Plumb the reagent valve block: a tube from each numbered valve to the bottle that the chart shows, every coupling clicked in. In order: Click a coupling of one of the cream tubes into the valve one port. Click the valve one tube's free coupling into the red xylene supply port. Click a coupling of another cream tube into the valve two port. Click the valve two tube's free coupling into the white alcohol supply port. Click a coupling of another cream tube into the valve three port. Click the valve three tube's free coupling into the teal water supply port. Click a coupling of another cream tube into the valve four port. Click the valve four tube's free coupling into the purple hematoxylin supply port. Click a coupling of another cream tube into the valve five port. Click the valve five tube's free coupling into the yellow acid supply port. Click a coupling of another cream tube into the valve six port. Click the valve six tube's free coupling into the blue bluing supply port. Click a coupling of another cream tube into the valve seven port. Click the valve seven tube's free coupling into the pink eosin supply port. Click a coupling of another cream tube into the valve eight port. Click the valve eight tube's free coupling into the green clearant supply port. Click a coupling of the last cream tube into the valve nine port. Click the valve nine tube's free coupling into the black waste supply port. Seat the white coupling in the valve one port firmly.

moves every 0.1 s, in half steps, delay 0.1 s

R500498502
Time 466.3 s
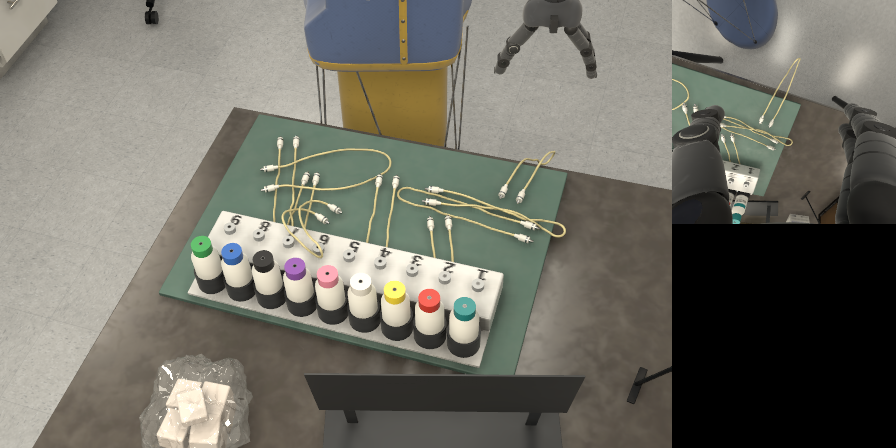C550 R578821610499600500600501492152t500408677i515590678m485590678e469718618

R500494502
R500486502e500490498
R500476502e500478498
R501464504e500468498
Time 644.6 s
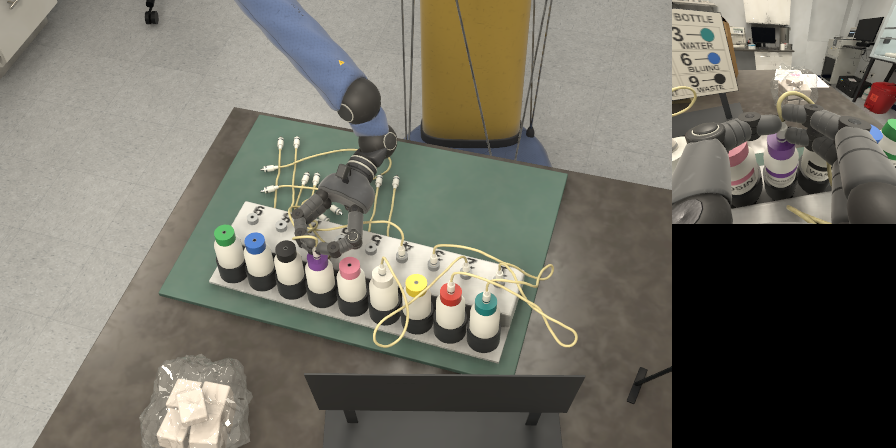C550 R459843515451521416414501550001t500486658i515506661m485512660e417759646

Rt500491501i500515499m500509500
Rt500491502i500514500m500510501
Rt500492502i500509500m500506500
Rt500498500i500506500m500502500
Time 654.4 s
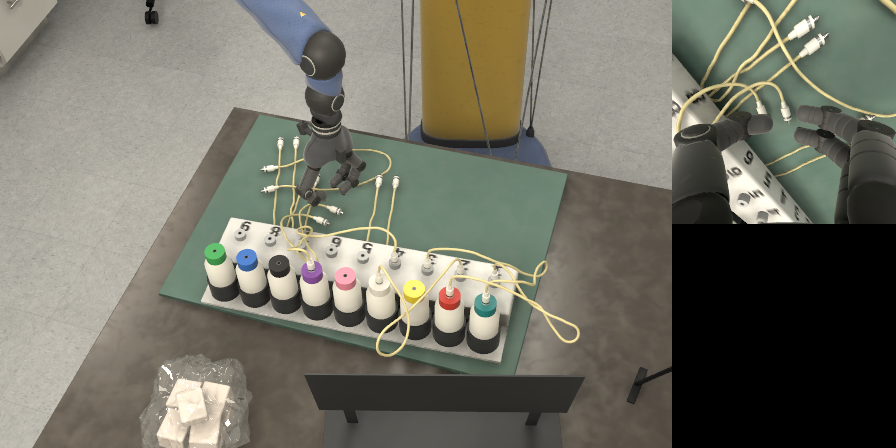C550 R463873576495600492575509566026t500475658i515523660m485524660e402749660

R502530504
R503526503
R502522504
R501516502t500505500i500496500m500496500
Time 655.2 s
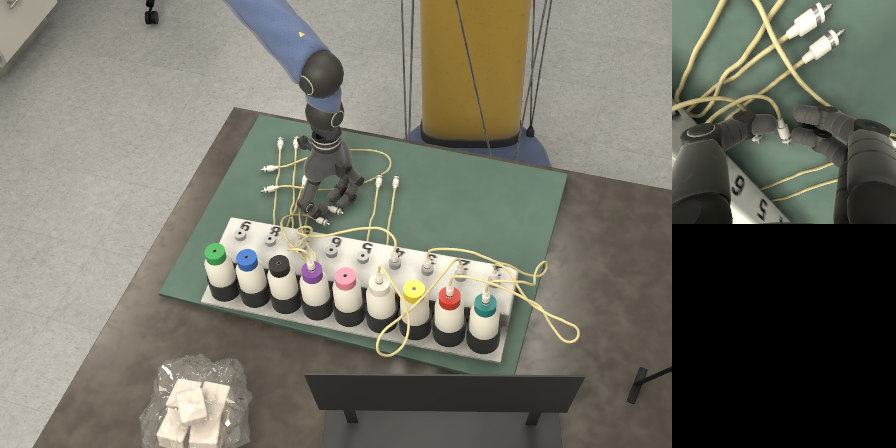C550 R463883576495599491575510566016t500481658i515519660m485520660e402754659

Rt500503500i500495500m500495500
Rt500503500i500495500m500495500
Rt500501500i500495500m500495500
R501498502t500498500m500499500
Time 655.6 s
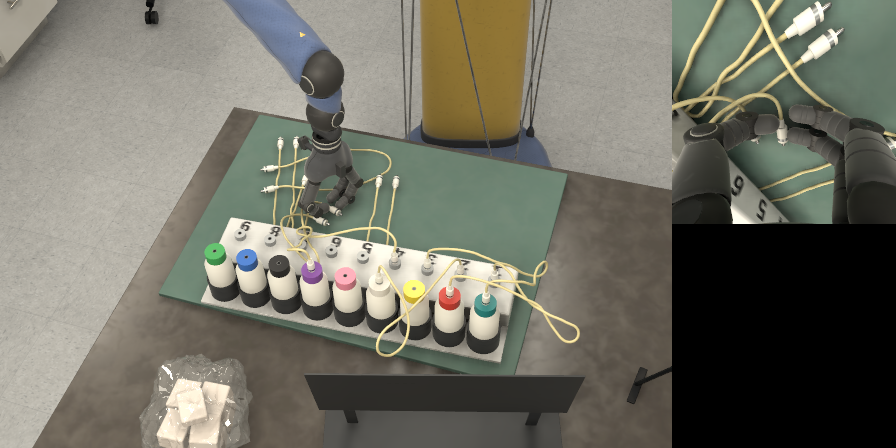C550 R463883576495599491575510566008t500483659i515514660m485514660e402755659

Ri500496501m500501500
R503496501i500496501
Rt500502499i500499500m500498499
R503496501t500506498i500498498m500495498
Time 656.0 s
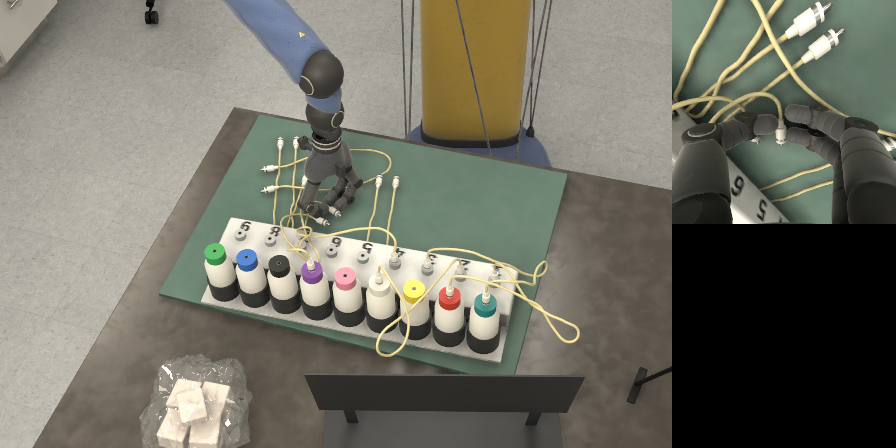C550 R463883576495599491575510566007t500482659i515510660m485514660e402755659

Rt500509496i500496497m500492497
Rt500509496i500495497m500492497
Rt500505498i500497499m500495498
R501494502t500503499i500499500m500496499e505498496
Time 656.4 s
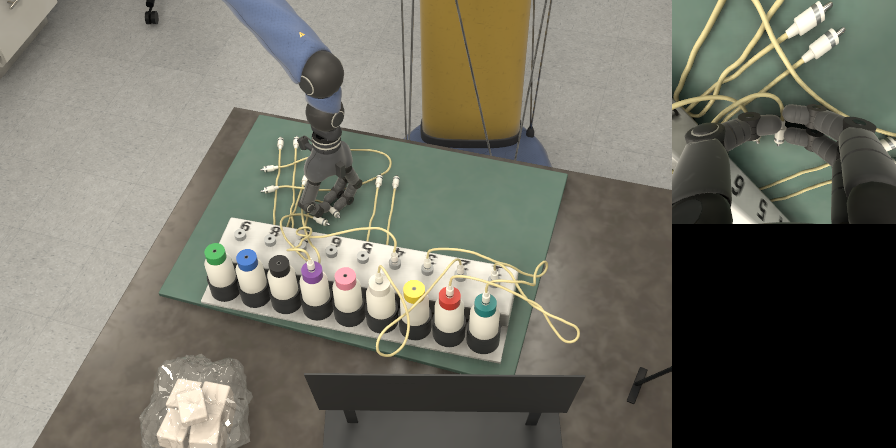C550 R463883576495599491575510566001t500486658i515507659m485511660e402755659

R501490502e502492499
R503482503t500504498i500498499
R503474503
R503468501
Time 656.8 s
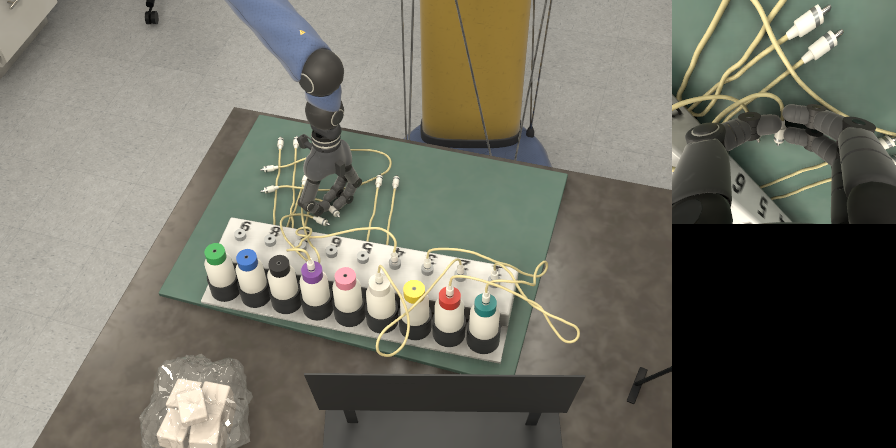C550 R463882576495599491575510566001t500486658i515508659m485511660e402753659

R501462502
R501458502
R503472501
hold
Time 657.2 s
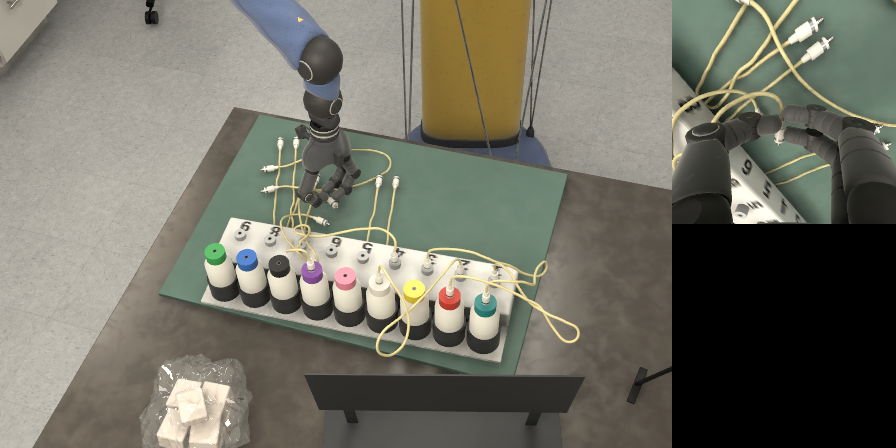C550 R463874576495599491575510566001t500486658i515508659m485511660e401749660

hold
hold
R503476503t500505498i500497499m500495498
R503454503t500506497i500496498m500494497
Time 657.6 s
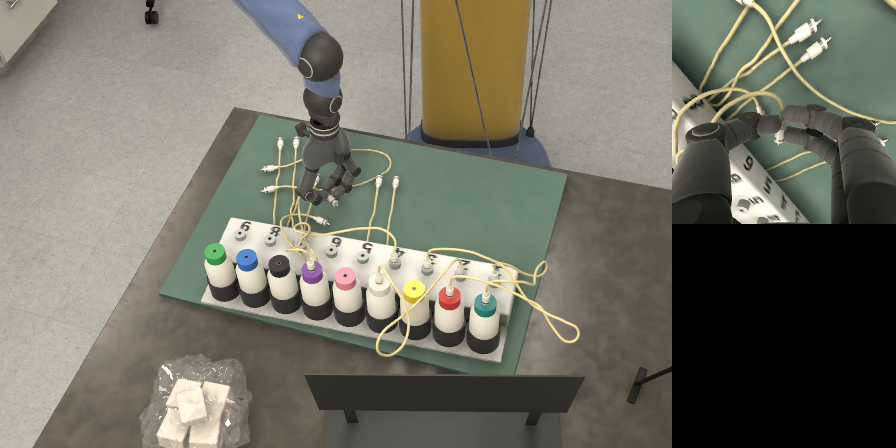C550 R463873576495599491575510566001t500486658i515508659m485511660e402749660

R503434501498504501500
R504426500496510500500e494468511
R506428499490526498500t500506497m500493497e486472519
R509436496483542496500e485484520
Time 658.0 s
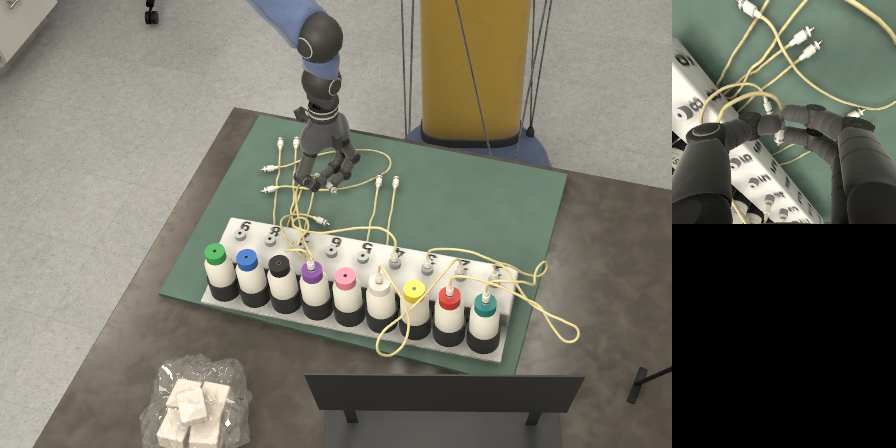C550 R463861576495599489577511563000t500486658i515507659m485511660e400743663

R508452494478550494500t500507496i500496498e478496525
R508462494476550491500t500509495i500495497m500492496e476506526
R509472496477550488500t500510494i500494496m500490495e479510522
R510476493477550486500t500511493i500493496m500489494e479512522
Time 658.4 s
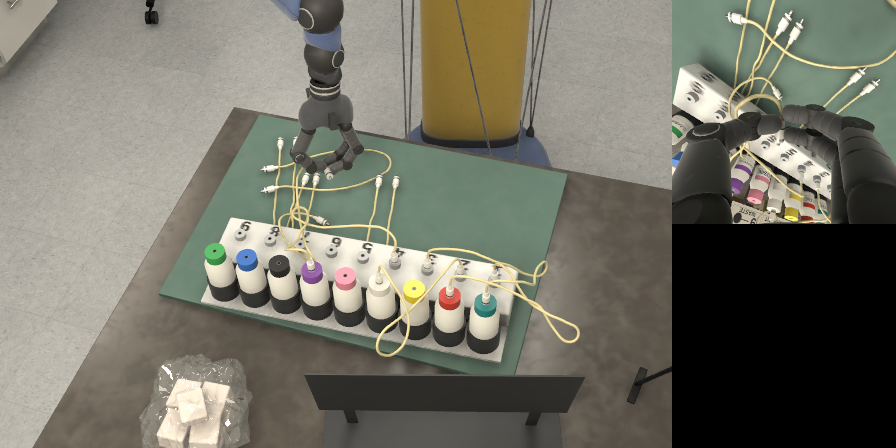C550 R465849574493596474596513526000t500486659i515506659m485511661e395740669

R510478493476550484500t500513492i500492495m500488493e477518523
R510480493475550483500t500514491i500491495m500487493e477520523
R512480493476548480500e482516519
R511484491475548478500e482520519
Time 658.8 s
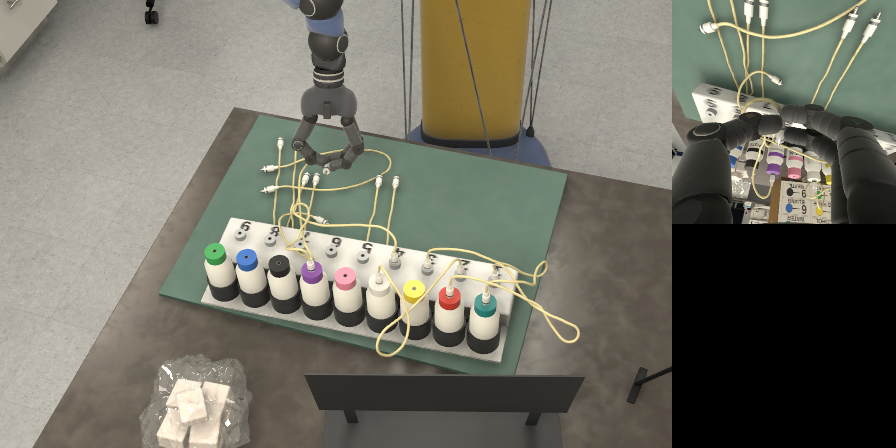C550 R466846572493592461599504490000t500487659i515505659m485511661e392742672

R510486489474546476500m500486493e482524519
R513488490475546474500e482526519
R512488488475544472500e485526515
R514492487475542472500
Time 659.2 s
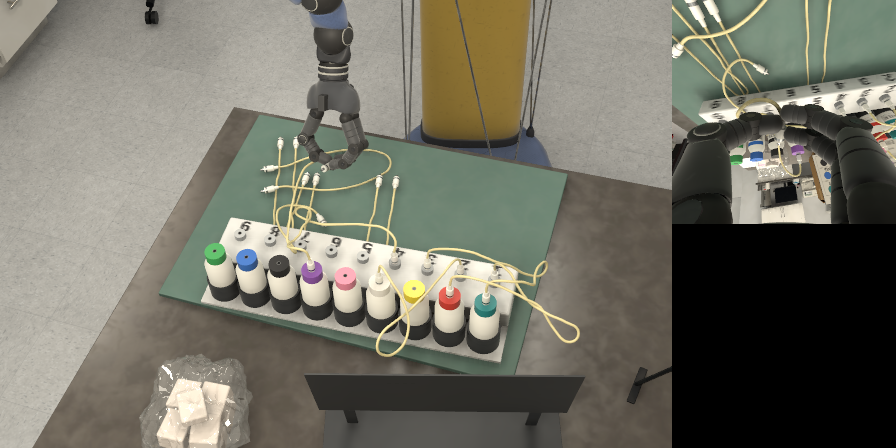C550 R468843569492585448588481457000t500487659i515505659m485511661e389746675

R513492485476542469500
R513492485475540467500
R513496485474538465500
R515496485473538464500e487534515
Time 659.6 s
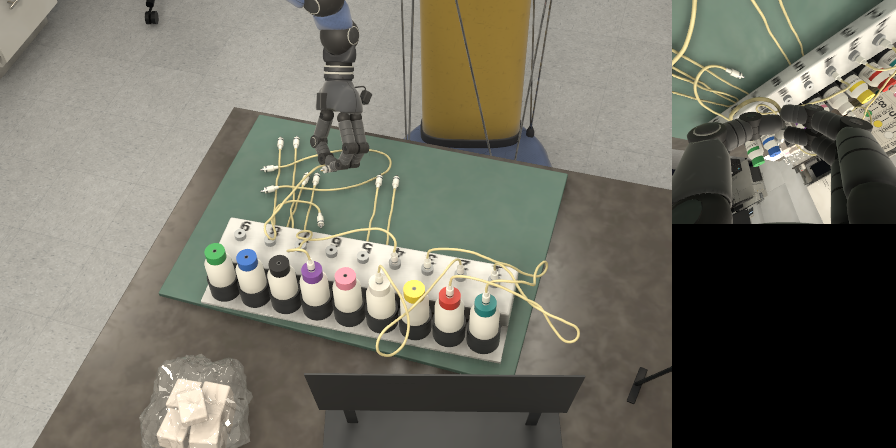C550 R471841564492575434559450437000t500487659i515505659m485511661e387754677

R514498483475538463500
R514498483474536461500
R514500483474532459500
R513500484474530459500
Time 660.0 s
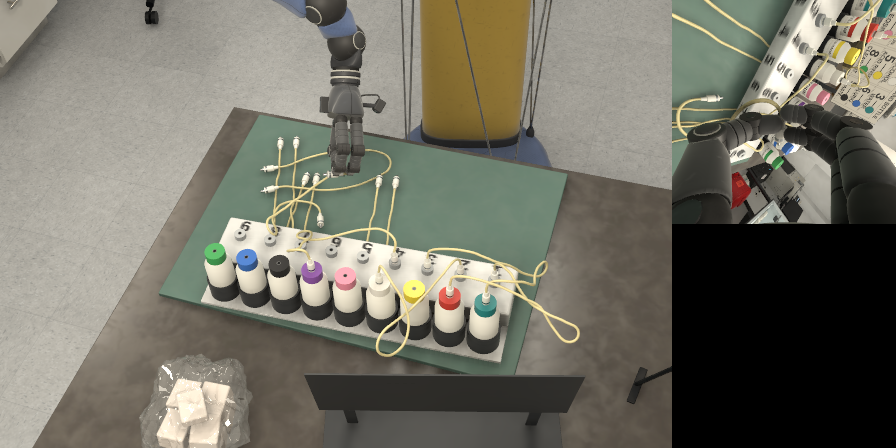C550 R473841560492565424526428435000t500487659i515505659m485511661e386759678

R512502482474530459500e489548520
R514504481473528457500e490548522
R514504481472526456500e489548524
R514504481472526456500e491552519
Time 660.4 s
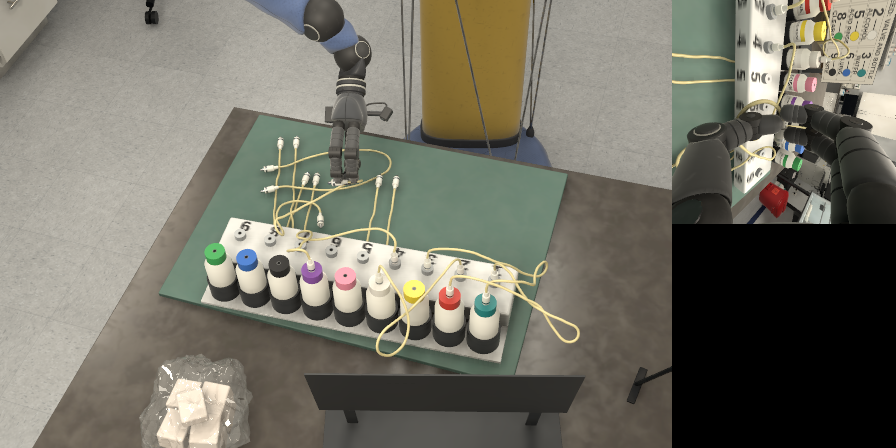C550 R476842555491551414482415451000t500487659i515505659m485511661e384772682

R514506481472522456500e496548515
R514508481471520454500e500544509
R509504481471518454500e505542502
R509508481471516454500e512540493
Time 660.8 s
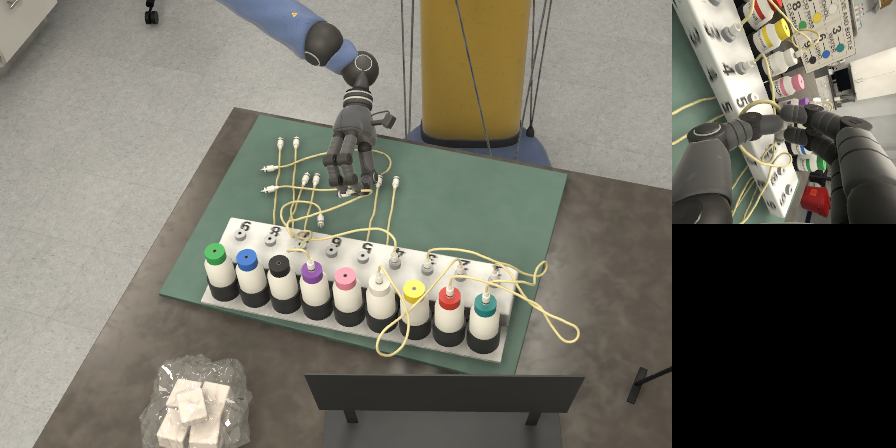C550 R478844550490539408449419471000t500487659i515505659m485511661e384779682

R509508481471516454500e521544482
R509508481470514452500e527552477
R506510478470512450500e530558478
R507512477470512452500e535564476
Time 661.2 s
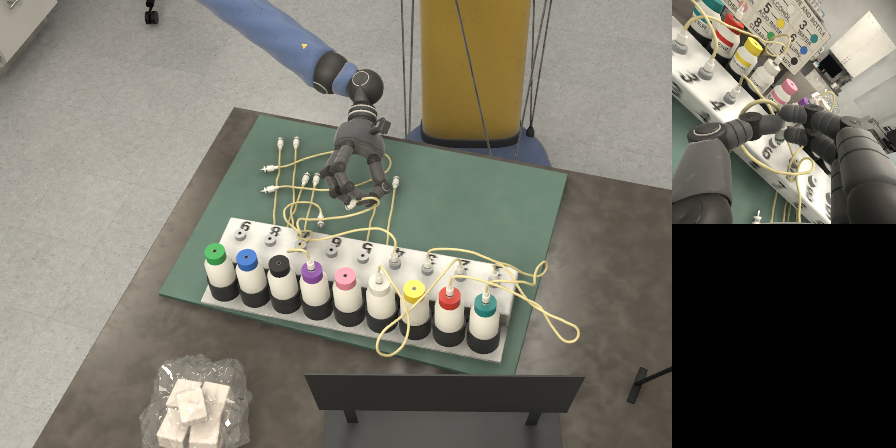C550 R480846546490525404420441493000t500487659i515505659m485511661e388789679

R507514475472510451500e536566478
R508514473473508453500e537562480
R506516465479506461500e537554480
R505518456483504470500e533542481
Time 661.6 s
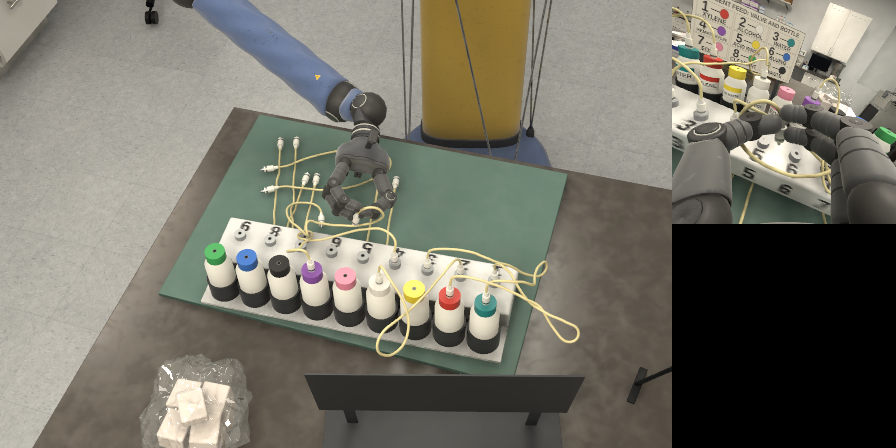C550 R480849540489511401403475508000t500487659i515505659m485511661e395801675

R501516456491502484500e527528482
R499512463496500495500e518514486
R501502478
hold
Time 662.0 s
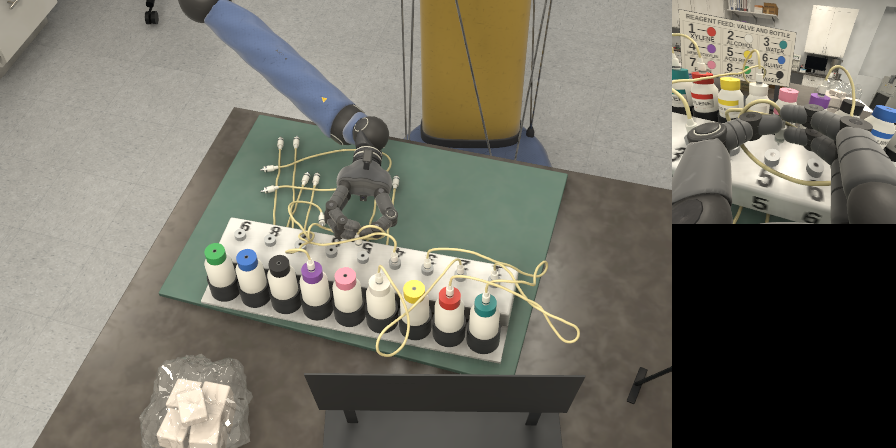C550 R480853530488505401401491511000t500487659i515505659m485511661e401807671

hold
hold
hold
R506504504503500501500
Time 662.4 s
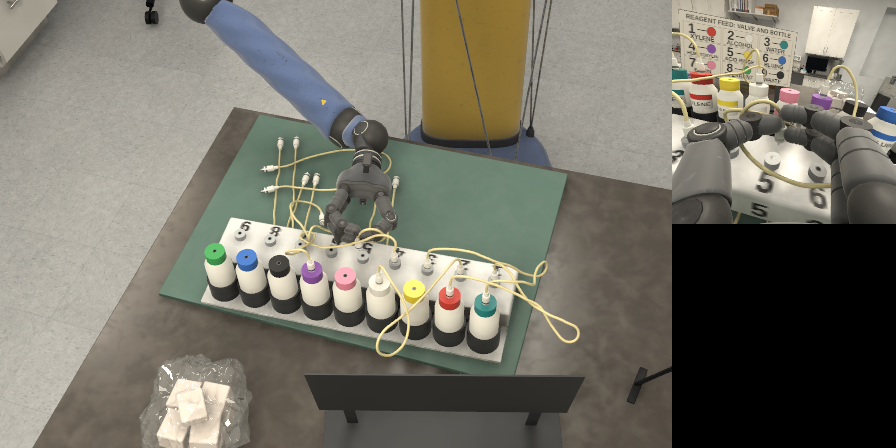C550 R480853529489505401401490511000t500487659i515505659m485511661e401807671

R509512507
R510516509503500501500
R510516509504500500500
R507510506
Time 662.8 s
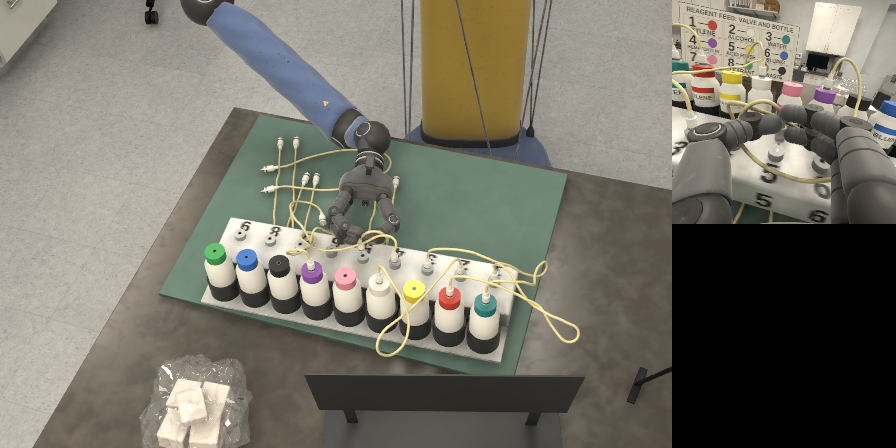C550 R482857530489508401401490511000t500487659i515505659m485511661e402809671

R503508501
R503508497
R502508495e505502496
R501510497e505502496
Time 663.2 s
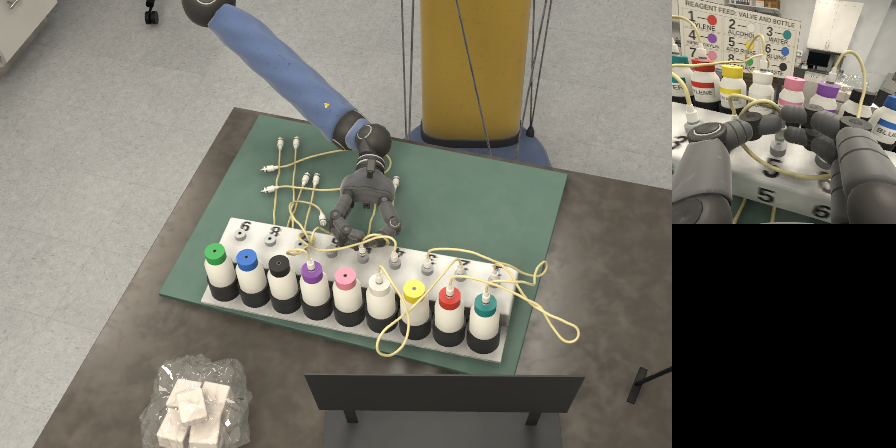C550 R482859530489508401401490511000t500487659i515505659m485511661e402810671

R503514501e504506498
R503518501504500500500e501504502
R502524499509500500500e497500503
R503526501
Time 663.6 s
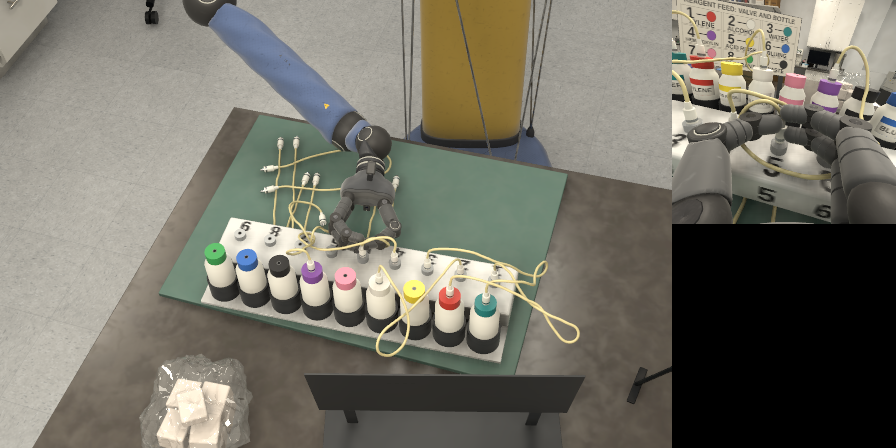C550 R482860529489510401401490510000t500487659i515505659m485511661e403810670

R503524501
R501524502503500501500
R501522502
R501514502500500500500
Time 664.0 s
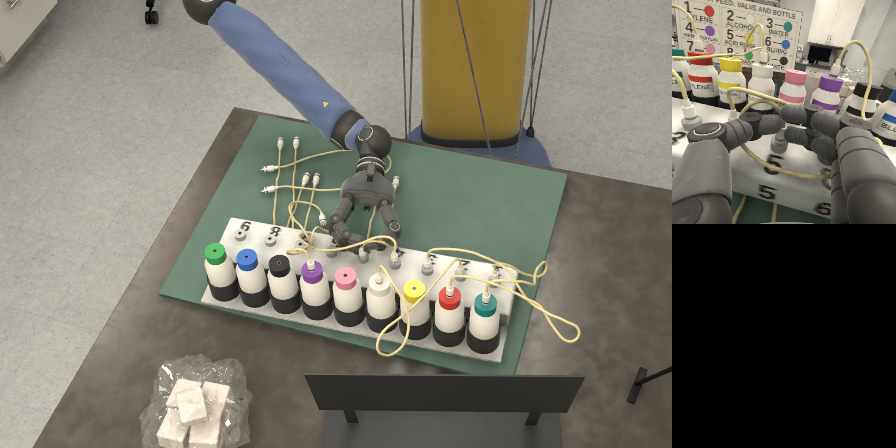C550 R482861529488512401401490510000t500487658i515505659m485511661e402810670

R502506504498500501500
R502504504
hold
R502504504499500503500
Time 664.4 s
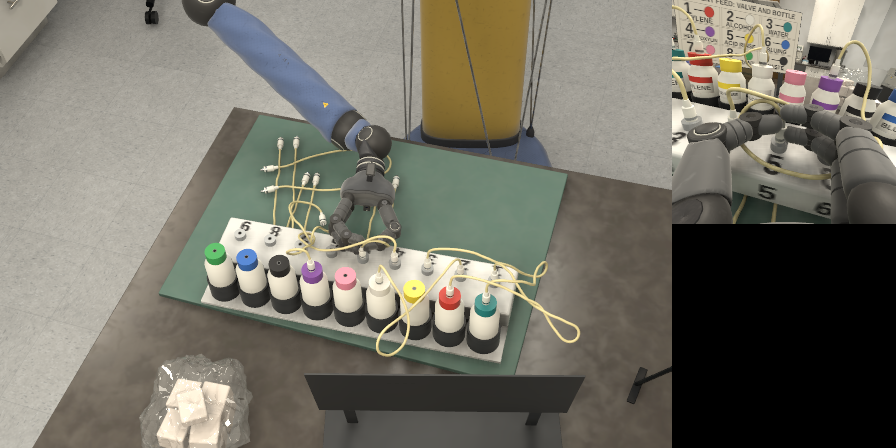C550 R482861529488511401401491511000t500487659i515505659m485511661e402810671

hold
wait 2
R503502501t500513492m500487493
Rt500507495i500499498m500494496
Rt500496499i500510500m500504498
